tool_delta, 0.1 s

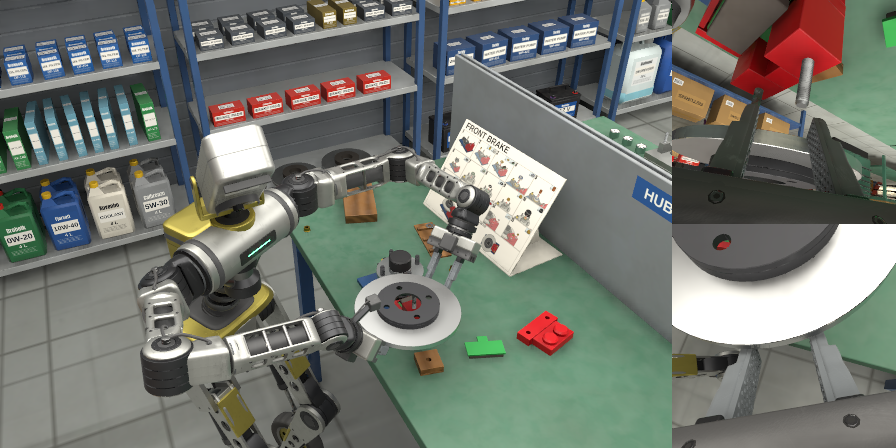R 33 988 946, 42 74 52, 77 2 -64, 40. L 194 988 1140, -43 75 -51, 78 2 -63, 41. Base. Camera 1149, -3 58 81, 100 5 0

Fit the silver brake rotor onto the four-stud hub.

R532473519500504497499 L515471477498496500499 B500500500
